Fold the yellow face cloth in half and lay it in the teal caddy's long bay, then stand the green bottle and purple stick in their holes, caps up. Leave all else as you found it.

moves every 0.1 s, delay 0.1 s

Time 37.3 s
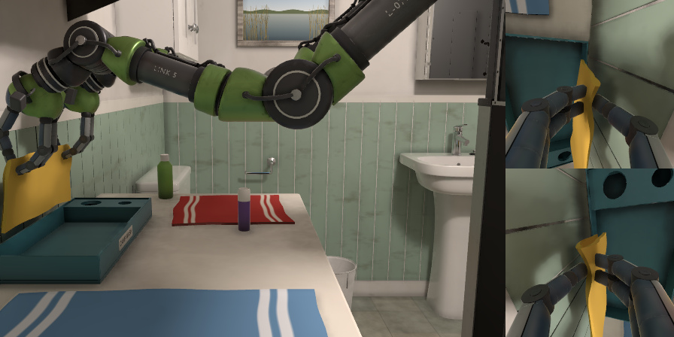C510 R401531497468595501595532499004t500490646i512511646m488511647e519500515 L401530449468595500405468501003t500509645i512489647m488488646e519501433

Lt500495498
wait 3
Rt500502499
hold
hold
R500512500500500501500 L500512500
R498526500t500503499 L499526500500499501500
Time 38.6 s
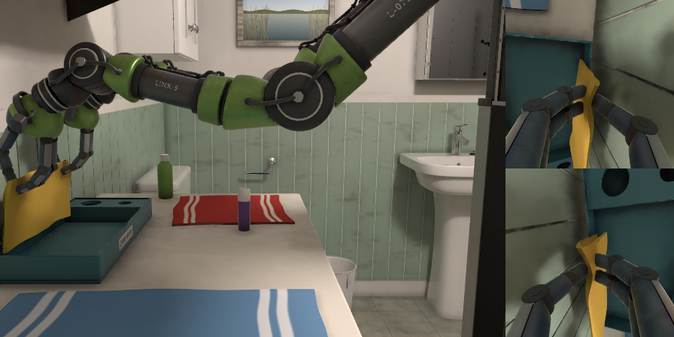C510 R400543497468595501595532500004t500490646i512511646m488511647e520500515 L400543449467595500405467501003t500509645i512489647m488488646e521503432

R532543500499500493500 L532543501500499493500
R538540500500500492500 L537541500500500492500
R539537500500500492500 L539538500500500491500
R539536500500500492500 L539536500501500491500
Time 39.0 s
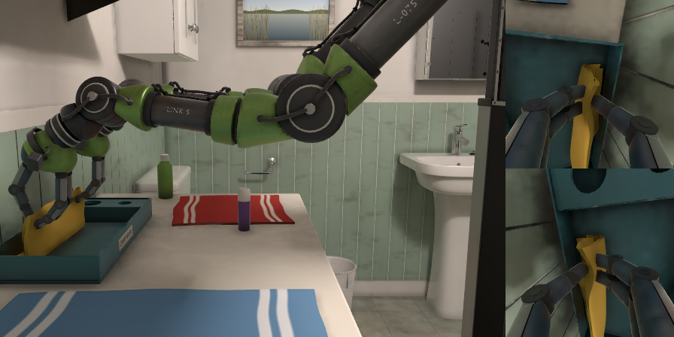C510 R409557497475597500597525500003t500491646i512511646m488511647e526506516 L409557449474597500403474500003t500509645i512489647m488488646e527508432

R536532500500500492500t500502499 L536532500501500492500
R532527500500500493500 L532527500500500493500
R522517500 L522518500
Lt500496499
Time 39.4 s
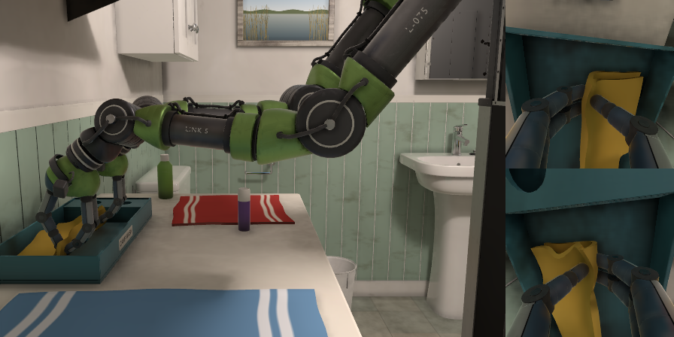C510 R420567497482598500598518500004t500491645i512511646m488511647e532511517 L420567449482598500402482500003t500509645i512489647m488488646e533513431

Rt500503499
R502501500
Rm500496499 Lt500497499m500503499
Lt500498499i500503498
